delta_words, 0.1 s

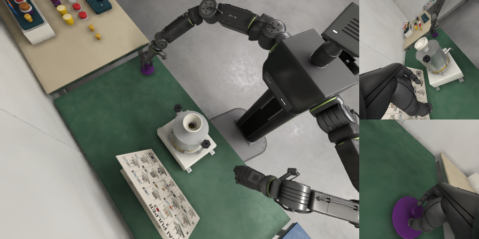R -122 1051 745, 0 100 1, -93 0 -37, 17, tips 13 18 105, 13 60 106, 5 37 62, -8 34 56, -18 33 50. L 283 742 73, 0 100 0, 82 0 -57, 30, tips 13 -10 104, 12 -69 105, 6 -36 63, -8 -34 56, -18 -33 50. Base. Camera 1844, 7 93 36, 100 -7 0

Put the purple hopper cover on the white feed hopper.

R right 0 close 9t500506500i500494500m499500500r500499500l500500500 L right 0 close 1t500500500i500500499m500500499r500500500l500500500 B500500500
